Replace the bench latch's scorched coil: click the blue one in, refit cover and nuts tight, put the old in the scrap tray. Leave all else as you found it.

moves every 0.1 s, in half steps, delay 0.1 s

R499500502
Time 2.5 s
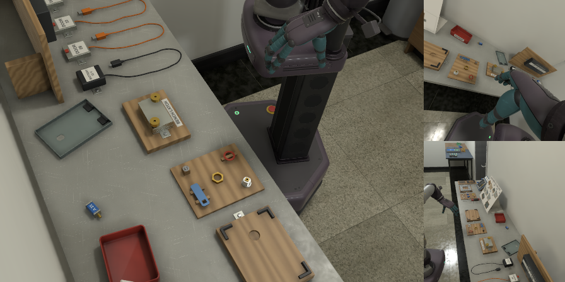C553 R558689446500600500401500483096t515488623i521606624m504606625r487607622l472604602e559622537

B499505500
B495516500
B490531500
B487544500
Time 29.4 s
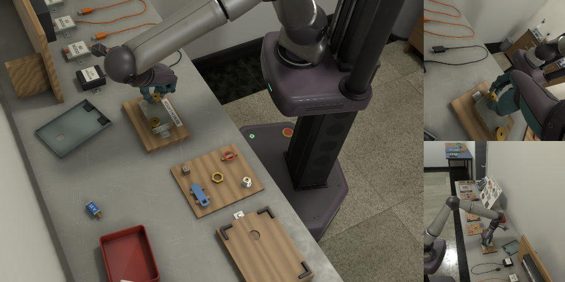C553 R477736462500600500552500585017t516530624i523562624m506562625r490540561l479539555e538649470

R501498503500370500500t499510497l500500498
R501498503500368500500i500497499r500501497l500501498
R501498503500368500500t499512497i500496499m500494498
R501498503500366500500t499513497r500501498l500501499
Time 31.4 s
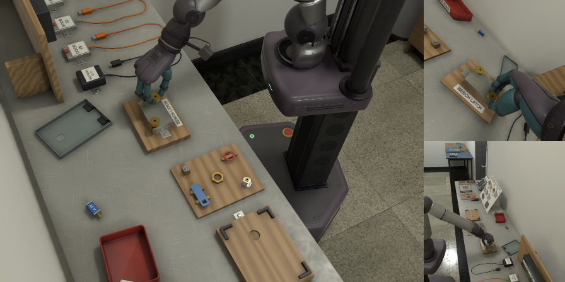C553 R477736462499600502426501433016t515531623i524562625m506562625r489542556l478541551e556630516

R499498502497408497500e416540590
R499498502497386497500
R499498504496372499500
R499498504496368499500
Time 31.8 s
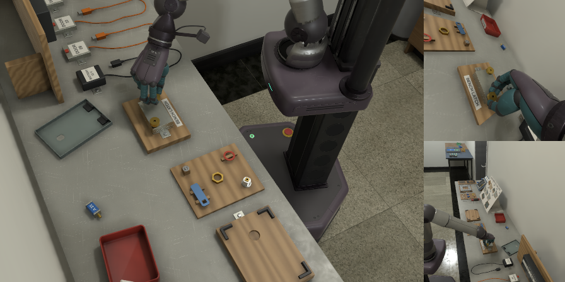C553 R477736461500600501468501405016t515531624i524562625m506562625r490543556l478541551e544636529

R499498502499368497500
R499498502499368497500
R499498502499368497500
R499498502501368498500
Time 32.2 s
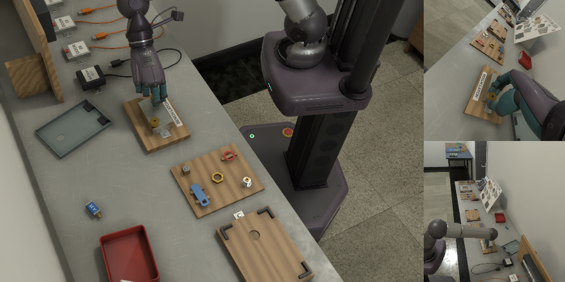C553 R477736462499600500545501411016t515531624i524562625m506562625r490543556l478541551e523649537

R499500502501368498500
R499500502503366497500
R501500503503366497500
R502498501503386497500t499506498i499497499m500496498
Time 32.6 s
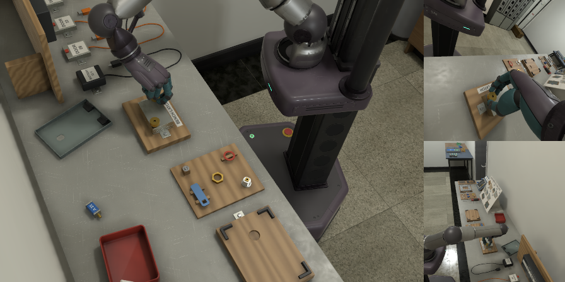C553 R477736462499600499595501470016t515531624i524562625m506562625r490543556l478541551e508661528

R501498503501428496500t500501500i500499500m500499500
R501498503501486498500t500498500i500502500m500502500
R501500503501552498500t500496500i500504500m500504500
R501500503500600500500i500504500m500504500
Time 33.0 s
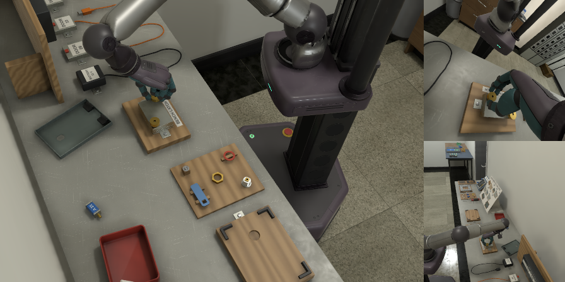C553 R477736461500600499598500519019t515529624i524563625m506563625r490543556l478541551e504666520

R501498503501624498500i500503500
R501496503501632498500i500502500m500503500r500499502l500499501
R501496503499634497500t500499500i500502500r500500504l501497503
R501496503498634499500r500499504l501498505
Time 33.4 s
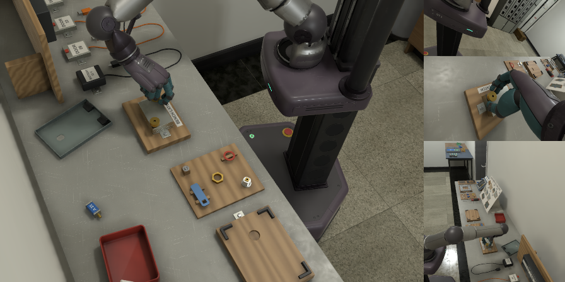C553 R477736461500600501590501456026t515526624i524567625m506567625r490543556l478541551e510660530

R501498503498636499500t500498500r500498506l501499503
R501498503500636500500r500498505l500500502
R501498503500636500500i500501500r500499504l500500502
R501498503500634500500t500500501i500501501
